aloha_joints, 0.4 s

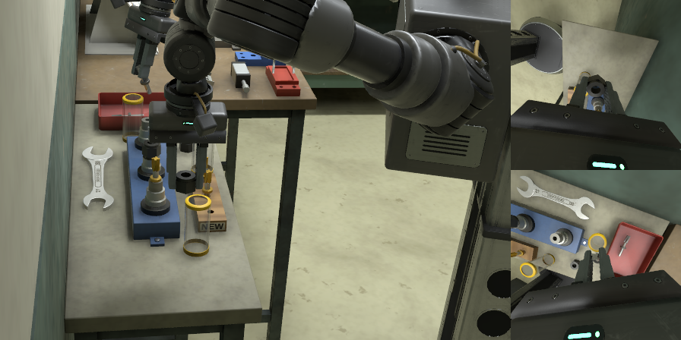R joints 109 23 -111 85 -62 15 105, 631 -151 155, 17 21 -96, 77 -64 -1, 13. L joints 127 44 -121 126 -71 19 94, 433 303 178, 0 0 -100, 96 27 0, 29. Torso joints 730. Base. Camera 210 1352 786, 10 -87 -48, -99 -15 7
[2.225, 0.763, -2.117, 2.205, -1.245, 0.331, 1.636, 0.27, 1.899, 0.398, -1.934, 1.480, -1.085, 0.266, 1.834, 0.12, 0.730, 0.000, 0.000, 0.000]

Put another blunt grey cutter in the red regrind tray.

[2.225, 0.765, -2.117, 2.206, -1.244, 0.330, 1.636, 0.00, 1.860, 0.183, -2.211, 1.003, -1.237, 0.547, 1.442, 0.00, 0.730, 0.000, 0.000, 0.000]
